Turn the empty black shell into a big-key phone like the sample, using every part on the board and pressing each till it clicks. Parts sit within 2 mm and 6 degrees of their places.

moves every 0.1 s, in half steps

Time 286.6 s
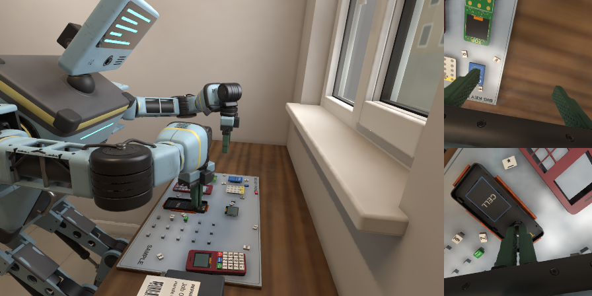C520 R484612424500600500561500579006e458552352 L505589494500600500511500599110e457561549

hold
R500504500
R500508500
R500508500
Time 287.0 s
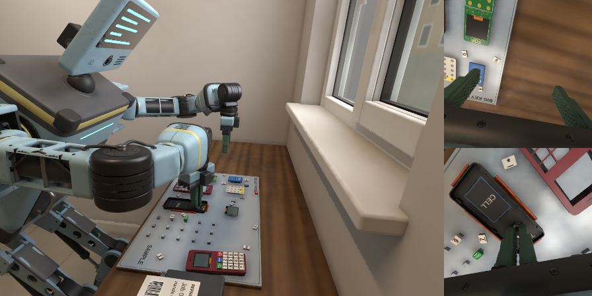C520 R484613424500600500561500579006e458553352 L505589494500600500511500599110e457561549

R500506500
hold
hold
R500490500 L504508488500520500460e504488496
R500474496 L511516476500546500460e508472492
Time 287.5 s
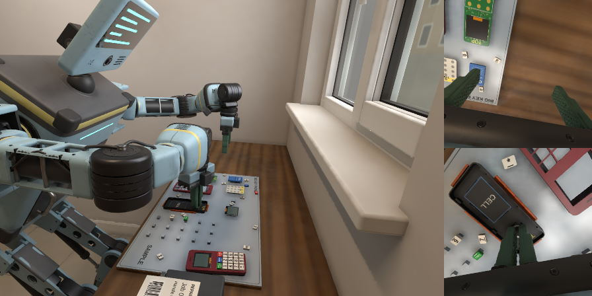C520 R483612424500600500561500579006e458553352 L506590493500600500516500599107e458560548

R499468478 L517526461500574500460e515460483
R494470456 L522534449498596500465e519478473
R491472426 L522536443498608500500e526500459
R490474404 L522538443498610498500e526514455
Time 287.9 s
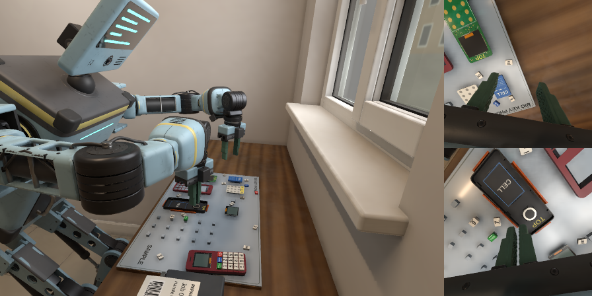C520 R482606415501600500561499579006e455549343 L510597483499600500573500568058e462556542

R488474391 L524538443498610498500e524514455
R486476391 L522538447500604498500e522514455
R486476391 L518530459500584500500e517510461
R486474391 L513520470500560500500
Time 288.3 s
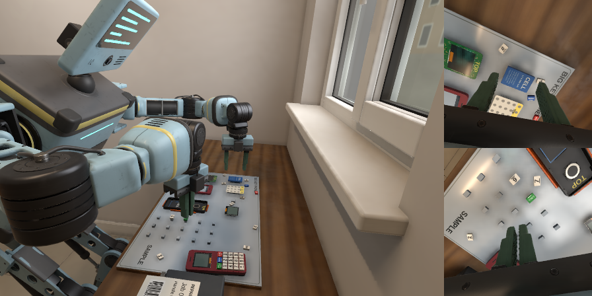C520 R480600392501600501561499579006e443547323 L515604472500600500600500501058e467559533

R486474391 L507510484500532498500
R486474393e429492431
R486474391e426492437 L500500500
R488476395e430496447
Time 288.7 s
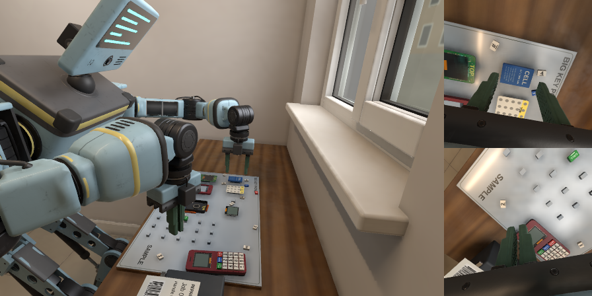C520 R477595368501600501561499579006e428546308 L515606470500600500599500487058e468560531

R489480416e443498462
R494486442
R497494470
hold
